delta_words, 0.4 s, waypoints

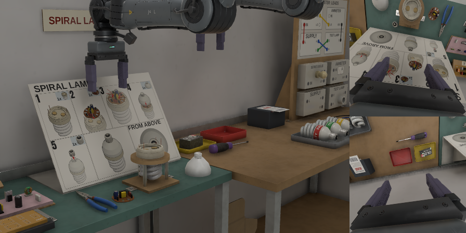R 128 77 1602, 0 100 0, -72 0 -70, 94. L -188 164 1235, 0 100 0, -71 0 -70, 94. Base. Camera 415, 0 20 98, 100 0 0

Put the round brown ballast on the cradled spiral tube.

R right 0 L right 16 down 47 near 55 ccw 19 close 40 B500500500
